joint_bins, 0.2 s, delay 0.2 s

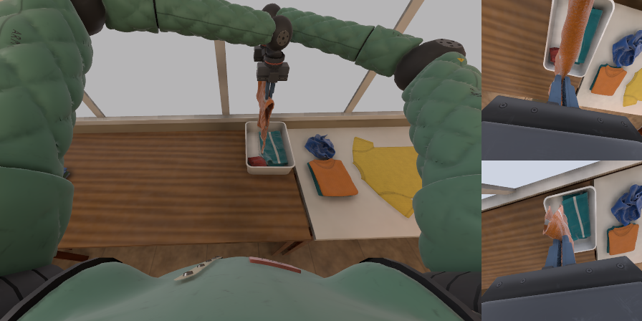R joints 93 29 -89 79 91 -93 -131, 927 -115 427, 0 0 -100, 1 -100 0, 5. L joints 107 15 -106 94 105 -77 76, 759 -117 427, 0 0 -100, 1 -100 0, 5. Torso joints 843. Base. Head 0 52. Camera 144 -2 794, 61 0 -80, 0 -100 0

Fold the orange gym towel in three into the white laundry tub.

127 127 128 128 127 129 128 0 127 129 128 128 127 129 128 0 128 128 128 128 128 128
